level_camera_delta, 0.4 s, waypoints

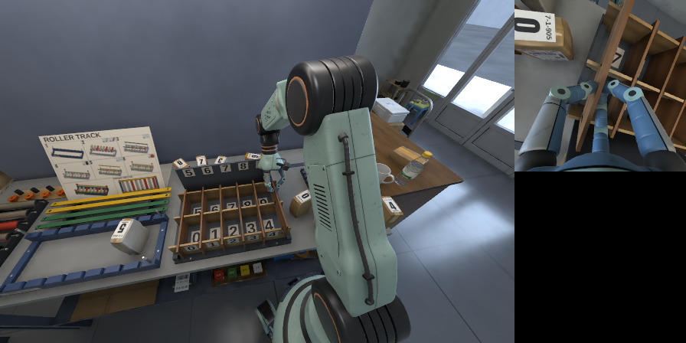R 61 551 411, 10 88 -46, -99 7 -8, 1, tips 0 -13 146, 7 2 146, -3 4 146. Base. Head -30 47. Camera 1528, 0 74 68, 100 0 0

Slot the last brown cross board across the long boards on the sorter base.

R500503499502502501527t500523486i471485476m527482475 B500500500 E500500
